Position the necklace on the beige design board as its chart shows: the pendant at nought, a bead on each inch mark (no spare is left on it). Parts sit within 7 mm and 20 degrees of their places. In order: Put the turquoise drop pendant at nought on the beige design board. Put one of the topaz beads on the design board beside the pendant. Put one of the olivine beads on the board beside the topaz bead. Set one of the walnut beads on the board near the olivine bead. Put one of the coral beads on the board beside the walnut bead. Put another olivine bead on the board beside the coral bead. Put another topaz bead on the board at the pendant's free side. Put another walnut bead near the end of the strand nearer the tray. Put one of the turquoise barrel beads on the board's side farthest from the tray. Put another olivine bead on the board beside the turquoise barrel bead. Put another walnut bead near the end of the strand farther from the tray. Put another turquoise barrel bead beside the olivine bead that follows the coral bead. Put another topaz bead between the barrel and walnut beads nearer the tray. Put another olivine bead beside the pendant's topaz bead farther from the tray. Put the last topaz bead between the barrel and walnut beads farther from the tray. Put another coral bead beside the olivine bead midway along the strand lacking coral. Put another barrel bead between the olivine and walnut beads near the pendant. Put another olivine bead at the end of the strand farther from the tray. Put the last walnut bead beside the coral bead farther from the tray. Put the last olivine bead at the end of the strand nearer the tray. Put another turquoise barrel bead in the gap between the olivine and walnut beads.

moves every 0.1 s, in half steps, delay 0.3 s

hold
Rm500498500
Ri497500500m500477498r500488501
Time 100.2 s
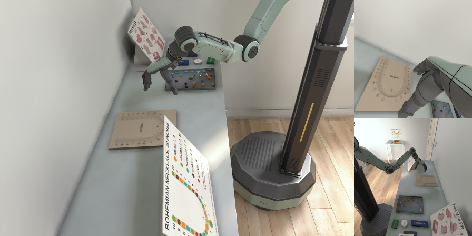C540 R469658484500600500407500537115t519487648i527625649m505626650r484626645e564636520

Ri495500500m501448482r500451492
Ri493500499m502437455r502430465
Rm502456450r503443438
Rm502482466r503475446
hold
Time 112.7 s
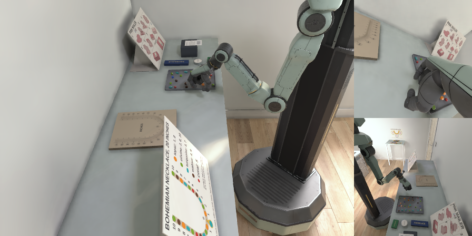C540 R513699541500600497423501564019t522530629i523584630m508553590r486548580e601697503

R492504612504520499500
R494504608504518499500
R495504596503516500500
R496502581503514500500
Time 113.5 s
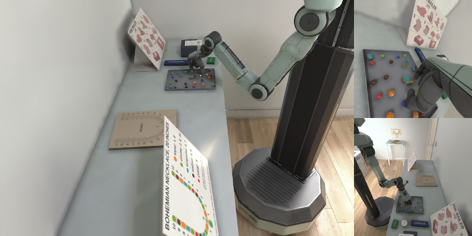C540 R511701587500600499443501582019t522530629i523584630m508553590r486548580e588691520

hold
hold
hold
hold
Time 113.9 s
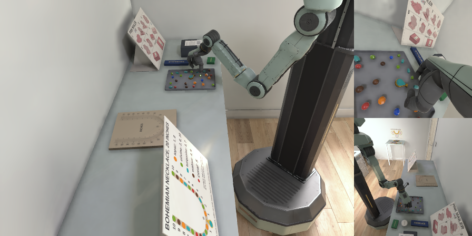C540 R511701592500600500446501584019t522530629i523584630m508553590r486548580e587690522

R476520485500490500500
R459542473500484500500
R469548479500488500500
R486540491501494502500
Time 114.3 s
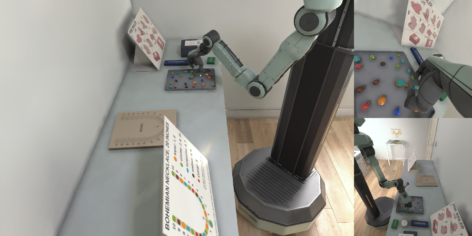C540 R510702591500600500445500584019t522530629i523584630m508553590r486548580e587690522

R498528497
R502518499
hold
hold
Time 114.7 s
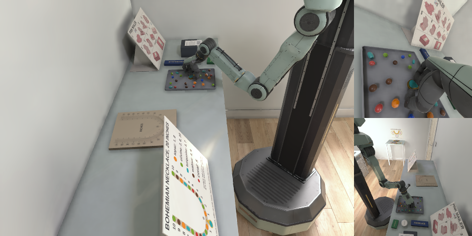C540 R505711588500600500439500579019t522530629i523584630m508553590r486548580e588691520

R500500500
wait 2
R500504500
R500506500
R500504500
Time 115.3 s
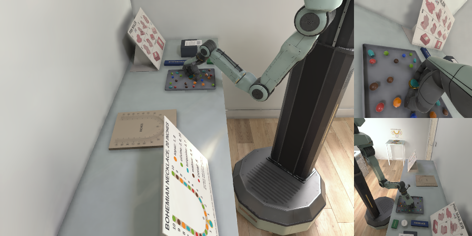C540 R505713587500600500439500579019t522530629i523584630m508553590r486548580e589692519

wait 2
R500498500t500504499i500497500
R502494499t500505500i500495501
R500494500
R500496500t500502500i501495500
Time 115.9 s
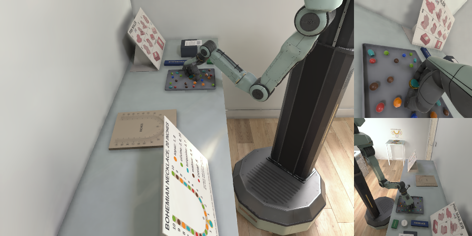C540 R505713588500600500439499579019t522530629i523583630m508553590r486548580e589692519

Ri501494500
Rt500497499i500498499
Rt500500499i500498498m500500497r500500497
Rm500500496r500500496
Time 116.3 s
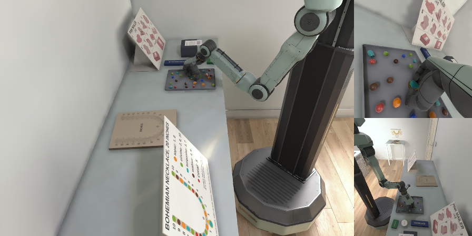C540 R505712588500600500439500579012t522534629i523579631m508553590r486548580e589692519

Rt500503499i500497499
Rm500500496r500500497
Rm500500496r500500497
Rr500500497
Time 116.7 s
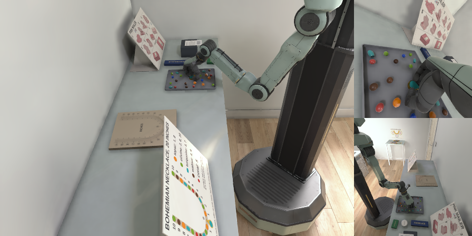C540 R505712588500600500439500579012t522533628i524576630m508553587r486549577e589692519

R500500500m500500497r500501497
R500490500
R499480498500498500500
R497470490500494500500
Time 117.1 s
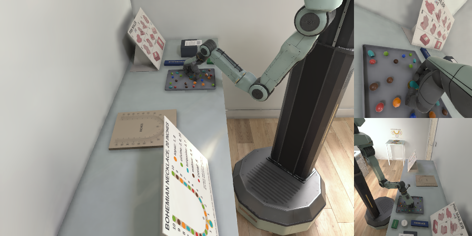C540 R505712587500600500439500579012t522534629i523577630m508553582r487549574e589692519

R494466479500488500500
R489470466499478498500
R484480452499470498500
R483486445500466500500
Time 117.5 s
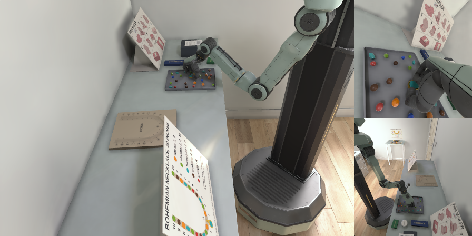C540 R504708586500600500437499578012t522534628i523577631m508553580r486550572e588691519

R484490442500464500500
R484492442498464501500
R484492442498464501500
R484494442497464500500
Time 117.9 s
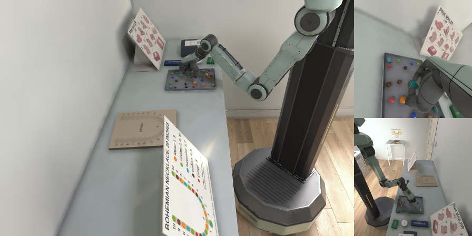C540 R501703577500600501422500563012t522534628i523577631m508553580r486550572e587691518

R482496443497462500500
R482496443500462500500
R483496440500464500500
R483498440497464500500
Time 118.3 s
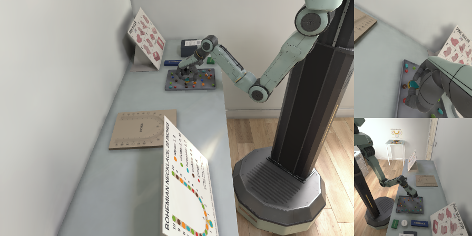C540 R498702564500600500408500539012t522534628i523577631m508553580r486550572e587692517

R482498443497464500500
R482498443498464501500
R482500443498464501500
R484500442498464501500
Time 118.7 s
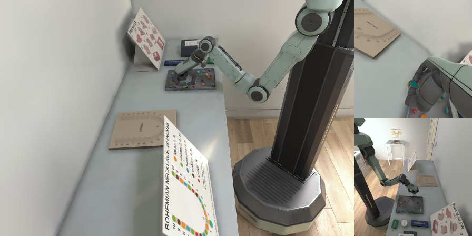C540 R494701550500600501401500511012t522534628i523577631m508553580r486550572e586691515

R484498442499464498500
R484500442499464498500
R482500443498464501500
R482500443498464501500
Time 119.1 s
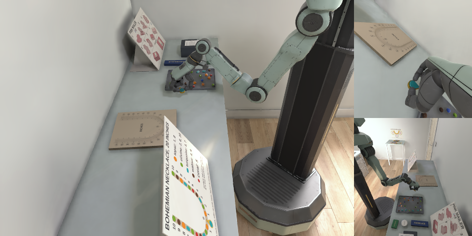C540 R490701538500600500402500482012t522534628i523577631m508553580r486550572e583690514

R484500442499466498500
R484500442500464500500
R482502443498464501500
R482502443497464500500
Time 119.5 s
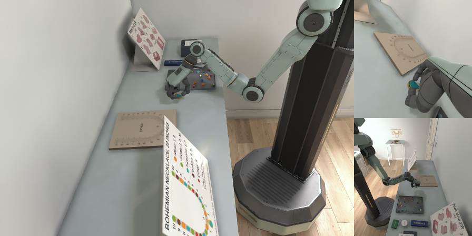C540 R486701525500600500410500455012t522534628i523577631m508553580r486550572e578689513

R484500442498464501500
R484502442498464501500
R482502443500466500500
R482502443500464500500
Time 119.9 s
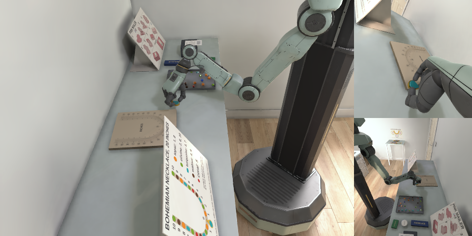C540 R482701511500600500426500432012t522534628i523577631m508553580r486550572e571686512

R484502442499464498500
R484502442497464500500
R483504445498466501500
R485502451500470500500
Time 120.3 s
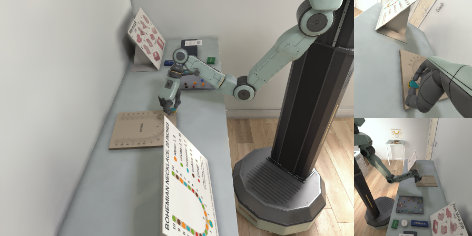C540 R478702498500600501448501414012t522534628i523577631m508553580r486550572e564682509

R487502457500474500500
R491502469498482501500
R496502481498488501500
R498500491
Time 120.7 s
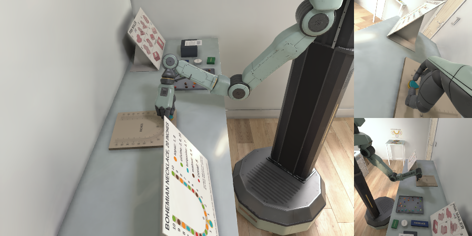C540 R474703486501600500472500404012t522534628i523577631m508553580r486550572e556677505

hold
hold
hold
hold
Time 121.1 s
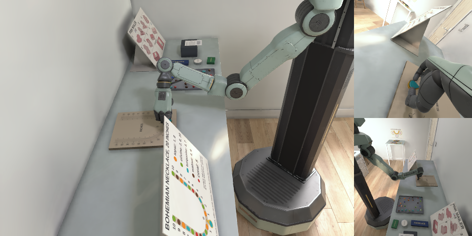C540 R473703481500600500483500402012t522534628i523577631m508553580r486550572e553675503

R498512504
R498526507
R499526506
R501522502t500501500
R500516500t500501500i500499500
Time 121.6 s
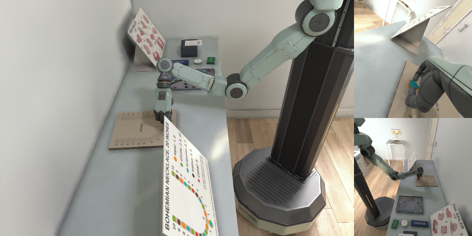C540 R473704482500600500482500402012t522534628i523577631m508553580r486550572e553675503

R500510500t500499500i500501500
R500504500
Rt500498500i500502500
hold
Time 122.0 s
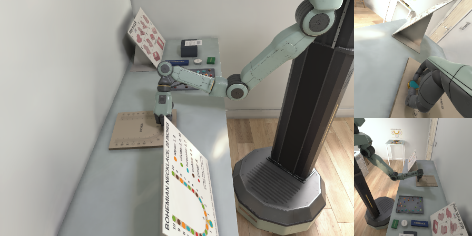C540 R472709482500600500482500402012t522534629i523577631m508553580r486550572e554676503

Rt500497500i499504500m500500501r500500501
Rt500494500i499507500m500500505r500499504
Rt500496500m500500507r500499506
Ri500503500m500500506r500499505
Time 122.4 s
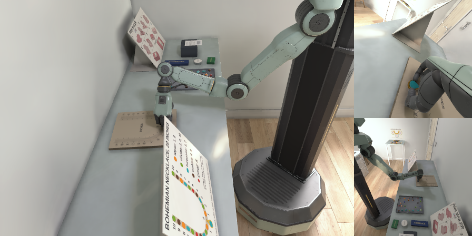C540 R472710482500600500482500402015t522532629i523579631m508553580r486550572e555676503

Rm500500504r500500504
R500498500t500502500i500498500
R500490500t500505500i500495500
R501480502i500495500m500500501
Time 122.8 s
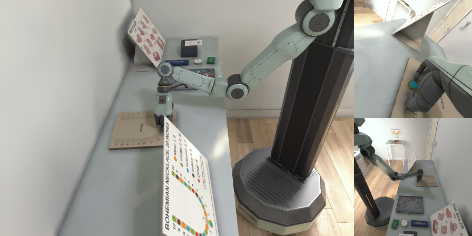C540 R472710482500600500482500402022t522527629i523585631m508553588r487548578e555676503

R507468512501504502500i501495500
R515462526501508502500t500502500
R530468550501516502500
R541476571501524502500t500498500
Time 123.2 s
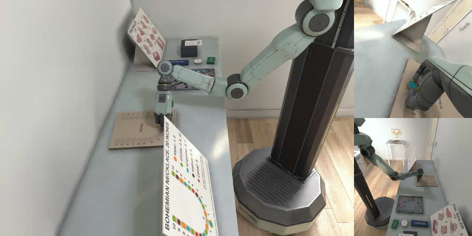C540 R473707483500600500482500402015t522532629i523580631m508552589r487549579e554675504

R547484585500528503500t500500499i500497499m500500498r500500498
R552490591501530504500t500500499i499500500m501500500r500500501
R553494593502532503500i500499500m500500501r500500501
R552498591503532500500t500502500i500501500m500500501
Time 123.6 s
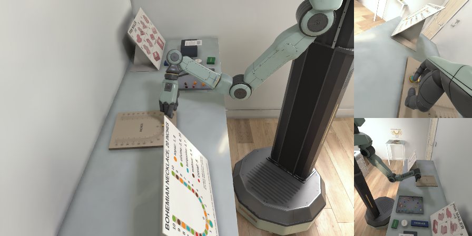C540 R481699498497600501465500406014t522532629i524578631m508552589r486549579e563681510

R550500593503532500500t500502501
R551500594504532502500
R553502593504530502500
R553504593504530502500
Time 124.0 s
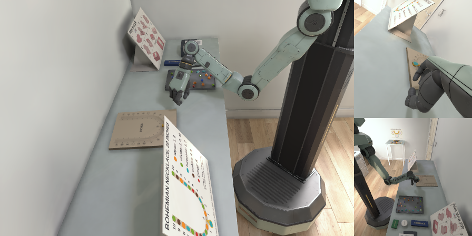C540 R491699516495600503446500416012t522534628i523578630m508552590r486549580e572686514

R550504593504532502500
R550506593504532502500
R551506594506530501500
R552508591506530501500
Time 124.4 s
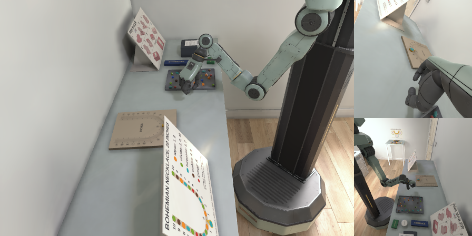C540 R503699537493600506427499431011t522535629i523578630m508552590r486549580e583690518

R545508579506528501500
R537506565506524501500
R526506548504516499500
R517504532502510499500
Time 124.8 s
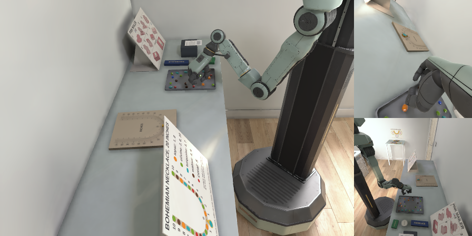C540 R514700557493599510413499450011t522535629i523578630m508552590r486549580e591692521

R508502517
R501500504503502500500
hold
hold
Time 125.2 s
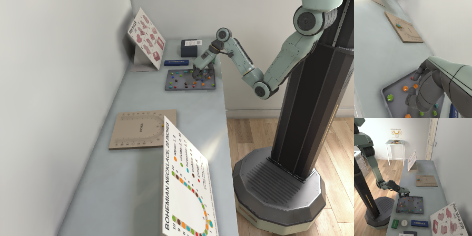C540 R520701567495599512408500460011t522535629i523578630m508552590r486549580e595692523

R500500500
hold
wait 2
R500518500
R498536501499500498500
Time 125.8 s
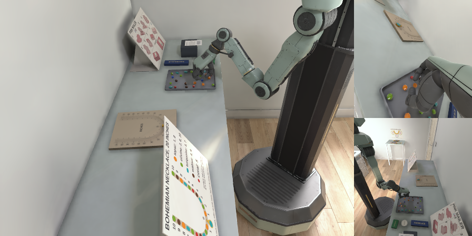C540 R519701567494599513408500461011t522535629i523578630m508552590r486549580e595692523

R498540501
R499536498t500501500i500499500
R502528499t500504500i500495500
R502516499
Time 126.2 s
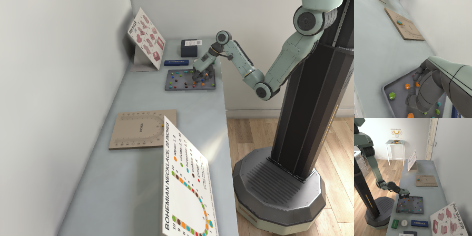C540 R519706567495599513408501461011t522535629i523578630m508552590r486549580e596693522

R500506500t500503500i501495500
R500502500t500502500i501495500
Ri501495500
Rt500499500i499500500
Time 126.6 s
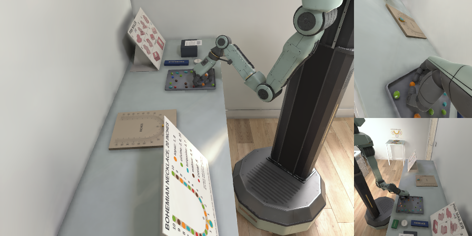C540 R519712567495599513408501461006t522538629i524574630m508552589r486549580e598694519

Rt500500499i500499499m500500499r500500499
Rt500501498i500498498m500500496r500500496
Rt501503499i501496499
Rm500500496r500500496
